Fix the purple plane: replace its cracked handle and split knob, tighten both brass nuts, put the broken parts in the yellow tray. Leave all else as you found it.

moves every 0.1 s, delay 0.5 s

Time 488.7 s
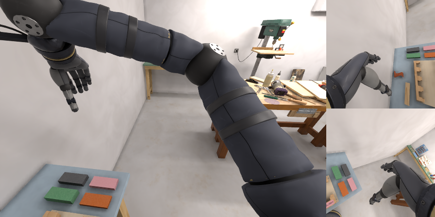C533 R438545333500600500455500589096t515488623i521606624m504606625r487607622l472604602e528521326 L359548256500600500545500411096t515512623i521394624m504394625r487393622l472396602e374547174 E473533

B500500586
B500500587
B500500586
B500500585
B500500584
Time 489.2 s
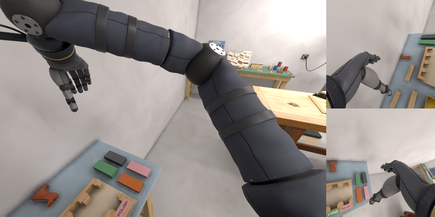C533 R438545333500600500455500589096t515488623i521606624m504606625r487607622l472604602e529521326 L359548256500600500545500411096t515512623i521394624m504394625r487393622l472396602e374547175 E473533

B500500583
B500500580
B500500577
B500500575
B500500572
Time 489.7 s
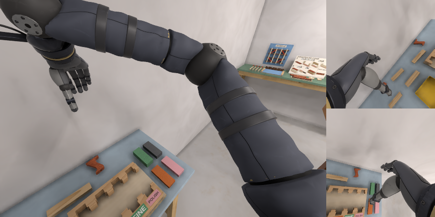C533 R438545333500600500455500589096t515488623i521606624m504606625r487607622l472604602e529521326 L359548256500600500545500411096t515512623i521394624m504394625r487393622l472396602e374547175 E473533

R501500500 B500500569
B500500564
B500500560
B500500556
R502500501 L501499501 B500500552
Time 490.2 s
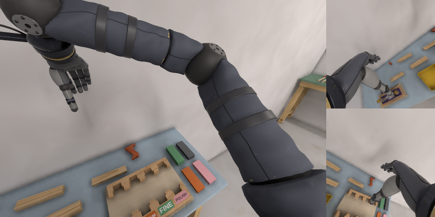C533 R438545333500600500455500589096t515488623i521606624m504606625r487607622l472604602e528521326 L359548256500600500545500411096t515512623i521394624m504394625r487393622l472396602e374547174 E473533

B500500547
B500500542
L501500501 B500500536
B500500531
B500500525
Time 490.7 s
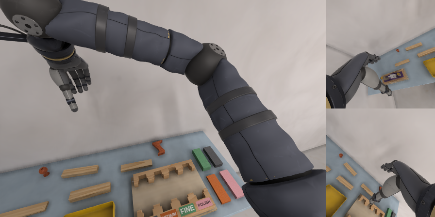C533 R438545333500600500455500589096t515488623i521606624m504606625r487607622l472604602e527521327 L359548256500600500545500411096t515512623i521394624m504394625r487393622l472396602e374547173 E473533

B500500520
B500500514
R502500501 L501499502 B500500508
hold
L501500501
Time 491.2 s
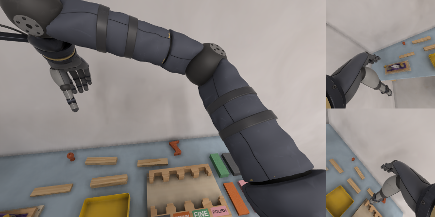C533 R438545333500600500455500589096t515488623i521606624m504606625r487607622l472604602e526521327 L359548256500600500545500411096t515512623i521394624m504394625r487393622l472396602e375547172 E473533

hold
hold
hold
hold
R500500499
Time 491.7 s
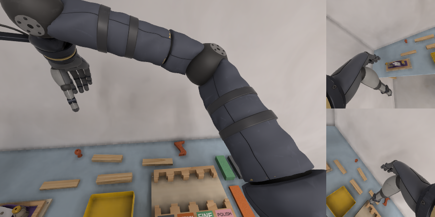C533 R438545333500600500455500589096t515488623i521606624m504606625r487607622l472604602e526521327 L359548257500600500545500411096t515512623i521394624m504394625r487393622l472396602e375546170 E473533

R499502498499499501500
R496504496497497502500
R494507493494495503500
R491509489492493504500e502506504
R489511486490492505500e503507504
R488511482488490506500e503509505
